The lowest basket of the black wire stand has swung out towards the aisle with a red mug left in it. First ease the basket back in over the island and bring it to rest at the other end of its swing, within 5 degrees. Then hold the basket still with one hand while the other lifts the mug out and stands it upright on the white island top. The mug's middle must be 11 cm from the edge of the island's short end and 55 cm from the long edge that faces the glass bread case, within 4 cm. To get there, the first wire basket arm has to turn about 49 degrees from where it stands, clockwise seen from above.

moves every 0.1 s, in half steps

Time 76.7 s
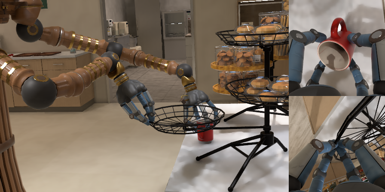C512 R498608634551585483580447472000t500491679i513504680m500511679r487497680e412558554 L564642713529591472405524479074t500547678i547500678m499454678r451500679e454551781

Rt496520487 L498494498
Rt496520487 Lt500484494m501523492
Rt496520487
Rt496520487
Rt496520487 L498500498
Rt496520487 L498504498
Rt496520487 L496508498
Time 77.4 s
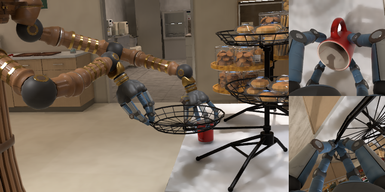C512 R498608634551585483580447472000t500491679i513504680m500511679r487497680e412558554 L565643713529591472405524479074t500547678i547500678m500454678r451500679e454551780

Rt496520487 L496508500
Rt496520487 L496506500
Rt496520487 L498506498
R498498498500500500500t496520487 L496496498
Rt496520487 L496494500
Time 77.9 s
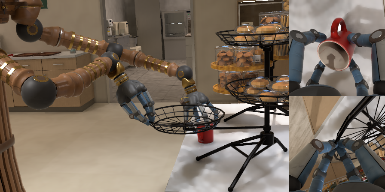C512 R497609634551585483580447472000t500491679i513504680m500511679r487498680e412558554 L564644713529591472405524479074t500547678i547500678m500453678r451500679e454552779

Rt496520487
Rt496520487
Rt496520487
Rt496520487
Rt496520487 L498498498t500487495i480499493m501520493r522501492
Rt496520487 Lt500494499i492499498m500509498r510500498
Rt496520487 Lt500501500i500500501m500499500r499500500
Rt496520487 Li501500500
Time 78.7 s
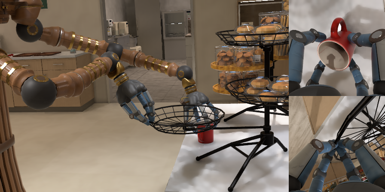C512 R497608634551585483580447472000t500491679i513504680m500511679r487498680e412558554 L565644713529591472405524479077t500548679i548500679m500452679r450500679e454552779

Rt496520487 Lt500501500i501500500m500498500r498500500
Rt496520487 Lt500502500i502500499m500498500r498500500
Rt496520487 Lt500504500i504500500m500495500r496500500
Rt496520487 Lt500507500i507500500m500494500r494500500
Rt496520487 Lt500505500r496500500
Rt496520487
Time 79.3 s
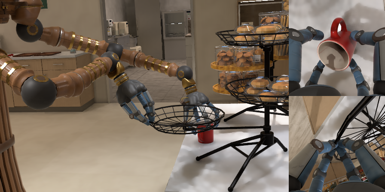C512 R497609634551585483580447472000t500491679i513504680m500511679r487498680e412558554 L565644713529591472405524479091t500556679i555500679m500445679r444500679e454552779

Rt496520487 Li501500500
Rt496520487 Lm500499500r501500500
Rt496520487
Rt496520487
Rt496520487
Rt497517489i482490489m503478486r524512484 Lt500502500i501500500m500498500r499500500
Rt499507496i493496497m501491495r510504495 L496496498t500507500i507500500m500493500r493500500
Rt500499500i501500500m500501500r499500500 L496494498t500512500i512500500m500488500r487500500
Rt500499500 L498492500t500516500i517500500m500484500r483500500
Rt500499500i502500500m500502500r499501500 L498492500t500517500i518500500m500482500r482500500
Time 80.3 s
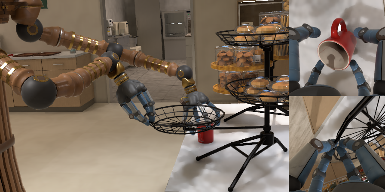C512 R497608634551585483580447472004t500489680i515505681m500512680r485496681e412558554 L565644713529591472405524479115t500568679i567500679m500434679r433500679e454552780

Rt500499499i502499499r499501499 L498492498t500512500
Rt500496499i504499499m500504500r497501499 L496490498
R494488501t500489500i509497498m500509499r492503498 L496480500
R490476501t500486500i515495498m500514499r485504497 L496470502
R486462501t500483500i516496499m500517500r479505497 L494456501
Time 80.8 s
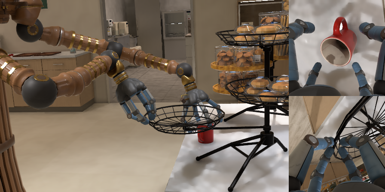C512 R497606634551585483580447472022t500479679i523502678m500520678r478498679e413557554 L565640713529591472405524479139t500579679i579500679m500421679r421500679e454550782

R482450502t500483500i516498501m500518501r479503499e510478499 L492444503
R472442503t500487500i511500501m500514501r487500501e510474495 L492430505
R458438500r496499502e505476491 L492416505
R447444496t500497500i503500500 L480410504
R441452494e498472482 L468408505
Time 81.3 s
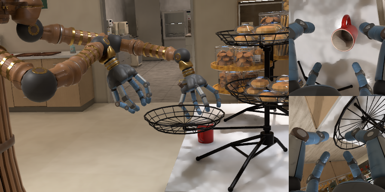C512 R488591635551584484580446473058t500461679i539500679m500539679r459500679e413552552 L562620715530591472405524479139t500579679i579500679m500421679r421500679e453540790

R445462494e502450478 L454420507
R455468493e504440477 L443438508
R465476496e504448483 L442454506
R476482497e503462488 L450466503
R485490496e501478494 L464474502
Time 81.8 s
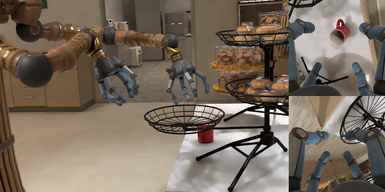C512 R477583634551584483580446473059t500460679i540500679m500539679r460500679e414538546 L549604717530591472405525479139t500579679i579500679m500421679r421500679e447531803

L474482501
L484490500
hold
hold
hold
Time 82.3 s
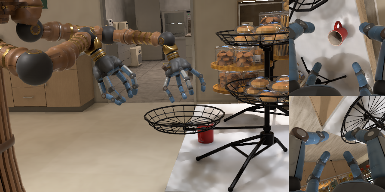C512 R477583634551585483580447472059t500460679i540500679m500539679r460500679e414537546 L545602717529591472405524479139t500579679i579500679m500421679r421500679e445530805

hold
L498496498
R496500496
hold
hold
hold
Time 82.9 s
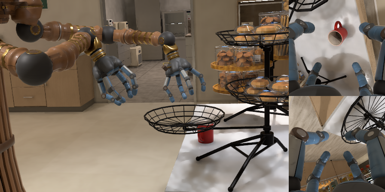C512 R476583633551585483580447472059t500460679i540500679m500539679r460500679e414537546 L545602717529591472405524479139t500579679i579500679m500421679r421500679e445530805

hold
hold
hold
hold
hold
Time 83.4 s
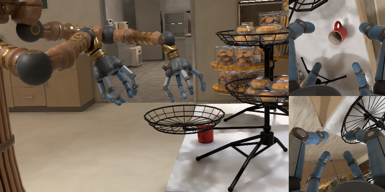C512 R476583633551585483580447472059t500460679i540500679m500539679r460500679e414537546 L545602717529591472405524479139t500579679i579500679m500421679r421500679e445530805

done
